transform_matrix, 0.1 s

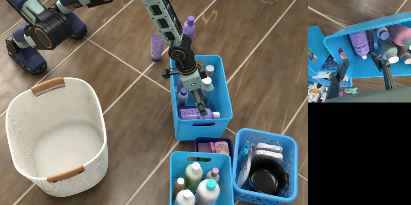R 669 52 177, 36 13 -92, -66 73 -16, 80. Camera 984 -784 1481, -29 47 -84, 80 60 6
matrix: -0.656 -0.663 0.361 0.669 -0.669 0.732 0.128 0.052 -0.349 -0.158 -0.924 0.177; gripper: 0.080

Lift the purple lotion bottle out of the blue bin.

matrix: -0.645 -0.679 0.350 0.668 -0.678 0.720 0.146 0.054 -0.351 -0.143 -0.925 0.133
